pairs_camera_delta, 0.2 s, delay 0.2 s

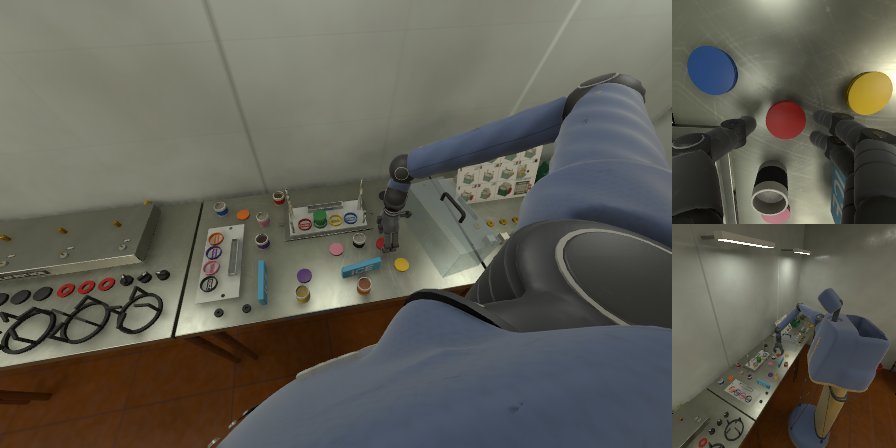R 205 63 1020, 1 61 79, 17 78 -61, 70, tips 0 -47 176, 15 45 178, -15 46 178. Base. Head -30 52. Camera 887, 0 -61 -79

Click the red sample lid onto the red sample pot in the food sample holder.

position x=-1 y=+13 z=+15 grip=-8 thumb thumb_x=+0 thumb_y=+6 thumb_z=+0 index index_x=+0 index_y=-4 index_z=+0 middle middle_x=+0 middle_y=-4 middle_z=+0 | base forward=+0 left=+0 turn_left=+0.0 | head pan=+0.1 tilt=-0.1
